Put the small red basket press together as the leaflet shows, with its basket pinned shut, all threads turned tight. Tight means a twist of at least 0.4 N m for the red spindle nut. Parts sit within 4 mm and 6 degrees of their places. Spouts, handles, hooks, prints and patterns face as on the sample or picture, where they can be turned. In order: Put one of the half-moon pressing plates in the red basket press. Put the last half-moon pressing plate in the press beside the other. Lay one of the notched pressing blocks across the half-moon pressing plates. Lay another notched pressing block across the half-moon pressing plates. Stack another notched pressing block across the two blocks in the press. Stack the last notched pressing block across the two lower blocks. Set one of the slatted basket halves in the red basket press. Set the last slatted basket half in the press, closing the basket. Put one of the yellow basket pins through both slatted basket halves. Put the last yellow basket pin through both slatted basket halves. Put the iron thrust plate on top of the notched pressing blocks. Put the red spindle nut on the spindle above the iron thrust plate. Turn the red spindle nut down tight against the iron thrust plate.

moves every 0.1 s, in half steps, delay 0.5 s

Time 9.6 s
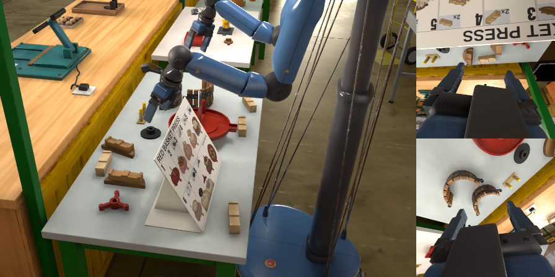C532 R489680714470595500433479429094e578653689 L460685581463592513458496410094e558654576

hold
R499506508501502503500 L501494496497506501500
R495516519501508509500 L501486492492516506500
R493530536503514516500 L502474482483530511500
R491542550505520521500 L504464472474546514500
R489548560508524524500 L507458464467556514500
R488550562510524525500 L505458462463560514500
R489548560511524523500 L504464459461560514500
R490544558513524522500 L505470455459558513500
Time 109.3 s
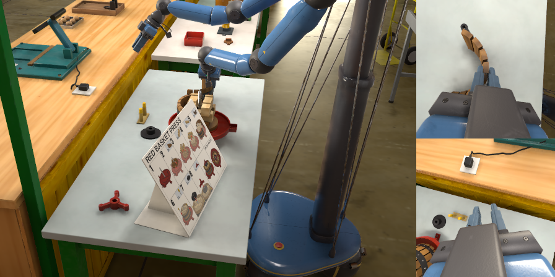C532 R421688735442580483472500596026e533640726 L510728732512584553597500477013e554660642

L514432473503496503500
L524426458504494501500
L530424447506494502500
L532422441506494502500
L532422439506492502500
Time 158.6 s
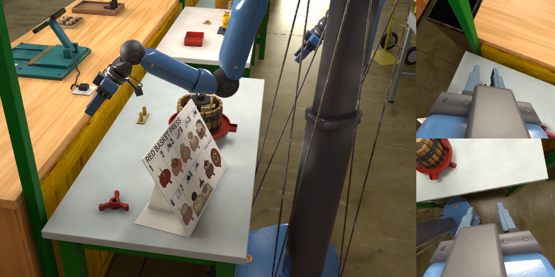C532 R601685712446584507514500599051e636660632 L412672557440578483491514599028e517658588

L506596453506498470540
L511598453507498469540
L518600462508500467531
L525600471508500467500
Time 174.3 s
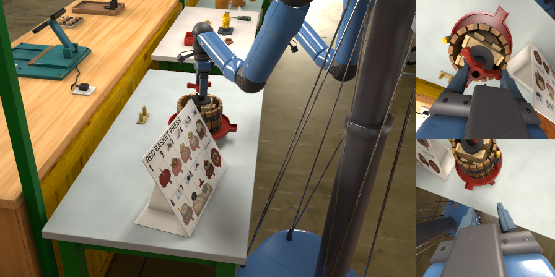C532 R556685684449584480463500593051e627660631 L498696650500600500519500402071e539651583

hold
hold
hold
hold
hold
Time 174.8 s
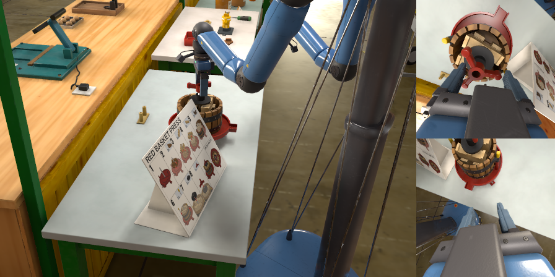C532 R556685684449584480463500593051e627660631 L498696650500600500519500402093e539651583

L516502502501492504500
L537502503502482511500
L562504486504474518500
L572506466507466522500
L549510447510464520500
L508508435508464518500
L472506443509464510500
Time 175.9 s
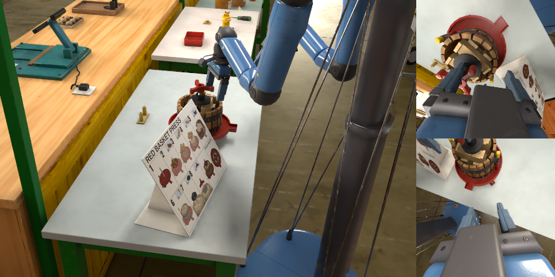C532 R556685684449584480463500593051e627660631 L511697644483598503544510411094e550657570

L501502587509464499500
L534500589508464501500
L553500577508464501500
L574500550509464499500
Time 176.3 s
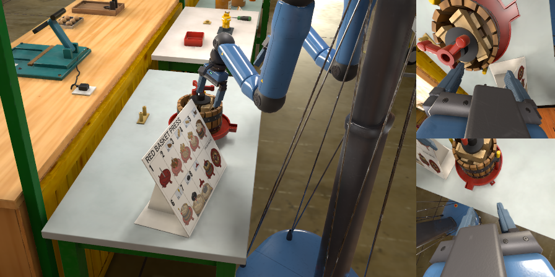C532 R557685683449584480463500593051e627660631 L502698637478598504566517427094e550658565

L582502519510464497500
L567502486510466497500
L539502450509464499500
L506502436509464499500
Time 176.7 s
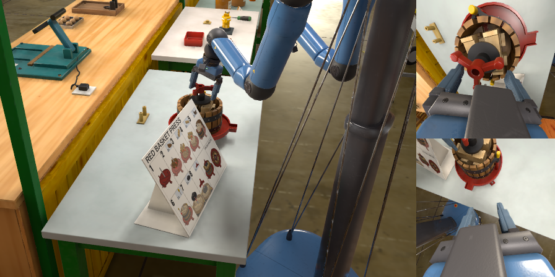C532 R556685683450584480463500593051e627660631 L500699653478598503584520449094e545654579

L477500439507464498500
L447500464508464496500
L425500496507464498500
L429500538509464499500
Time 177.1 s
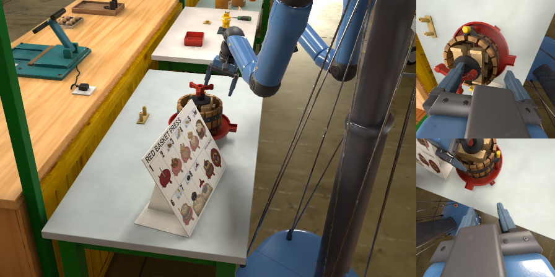C532 R557685684449584480463500593051e627660631 L515699658478597503594522476094e550654580

L448500573509462499500
L471500592507462498500
L494498593506464500500
L529496578508466501500
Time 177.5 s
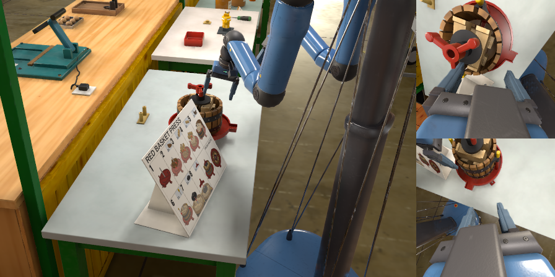C532 R557685683449584480463500593051e627660631 L512700647478598504598522504094e551657571

L555496554511466500500
L565498513510464497500
L557498476509464499500
L540498448509464499500
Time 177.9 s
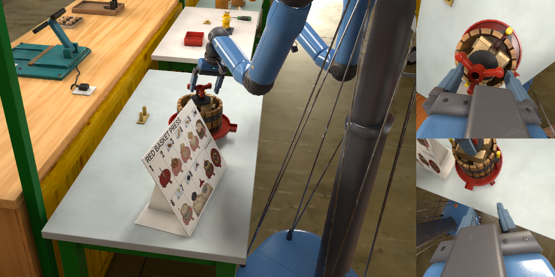C532 R556685683450584480463500593051e627660631 L500700659479598503593519533094e544651585

L515498435509464499500
L470498440507464498500
L432498459507462498500
L412498492507462498500
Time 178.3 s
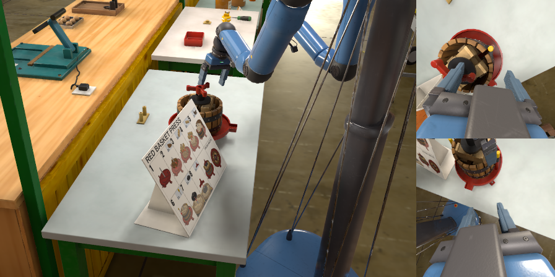C532 R556685684450584480463500593051e627660631 L509700671478598503580516557094e545647593

L413498524509464499500
L420498552509464499500
L437498569507464498500
L477494575508464501500
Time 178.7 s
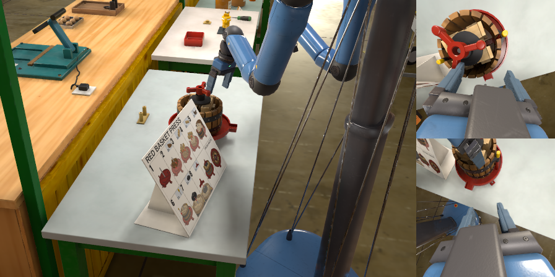C532 R557685683449584480463500593051e627660631 L512699659478598504562511578093e549653582

L522494569508464501500
L552494544509464499500
L562496512510464497500
L562498475507464492500
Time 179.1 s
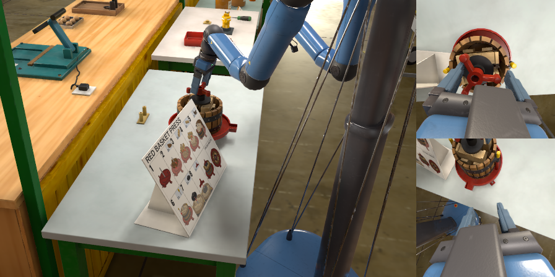C532 R557685683449584480463500593051e627660631 L494699663479598504537505593093e540648589

L548498449504464482500
L507502432502464475500
L465504426501464475500
L451506442499470478500
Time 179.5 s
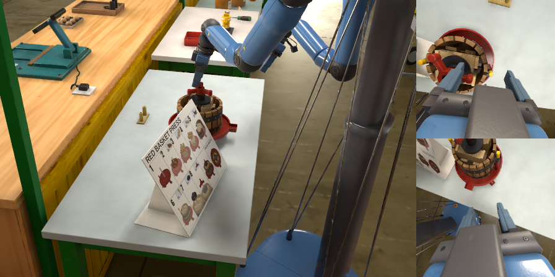C532 R556685684450584480463500593051e627660631 L495698676478598503510499600094e538641600

L456506467497480484500
L474502489498490493500
hold
hold
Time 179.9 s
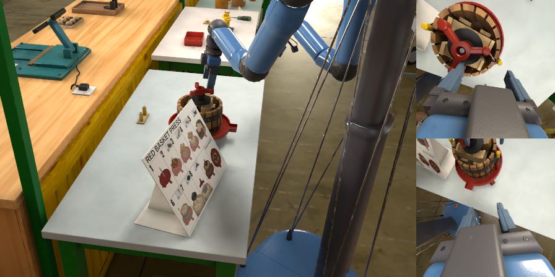C532 R557685684449584480463500593051e627660631 L504698668489599502482496598094e541646593

L503498499500500500500
hold
L499500497500502500500
L502500494500518500500
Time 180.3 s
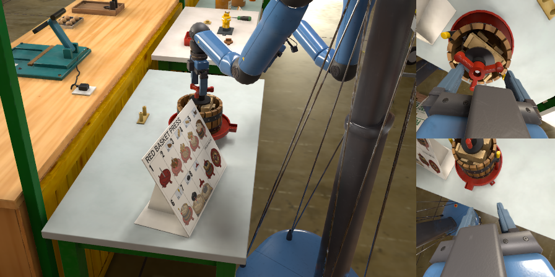C532 R556685683450584480463500593051e627660631 L495699659501600501466500594094e535646590

L507500492500536500500
L510500495500556500500
L510500497500574500500
L507500498500580500500
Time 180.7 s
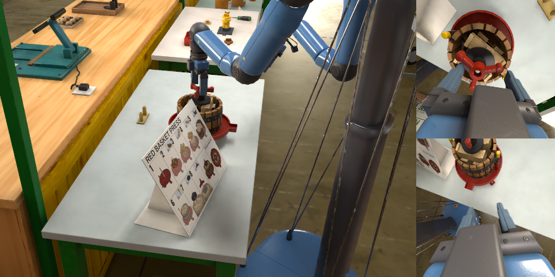C532 R557685684449584480463500593051e627660631 L495699659500600501466500594094e535647590

L507500498500580500500
L505500498500582500500
L506500496500582500500
L506500496500582500500
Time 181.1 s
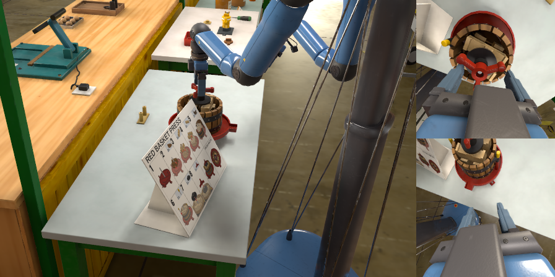C532 R557685684449584480463500593051e627660631 L496699658500600500491500600094e536647589

L506500496500578500500
L504500495500564500500
L504500495500546500500
L501500498500524500500
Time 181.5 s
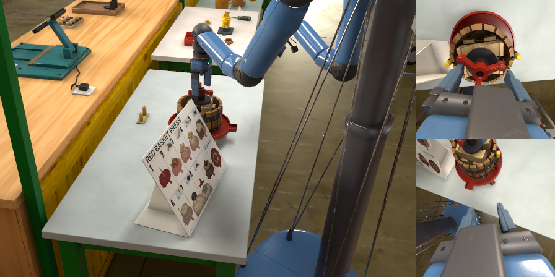C532 R557685683449584480463500593051e627660631 L498699657501600500550500587094e537648588

hold
hold
hold
hold
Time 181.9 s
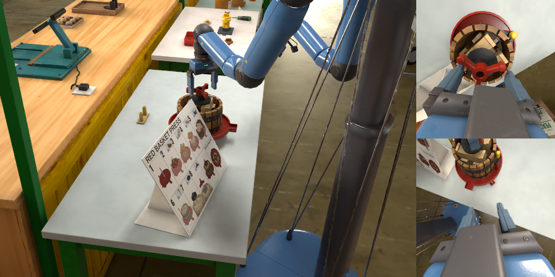C532 R557685683449584480463500593051e627660631 L499699656500600500589500546094e538649587

hold
hold
hold
L500500500500516500500
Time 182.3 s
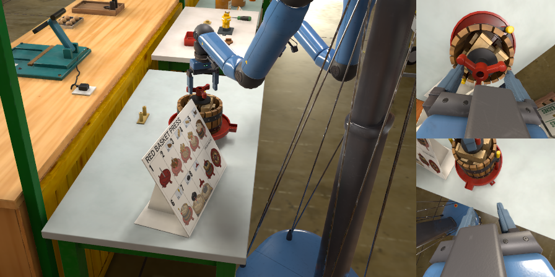C532 R557685684449584480463500593051e627660631 L499699656500600500593500537094e538649587

L501500498500532500500
L501500496500548500500
L502500494500562500500
L500500494500568500500
L500500494500566500500
L499500496500554500500
L499500496500540500500
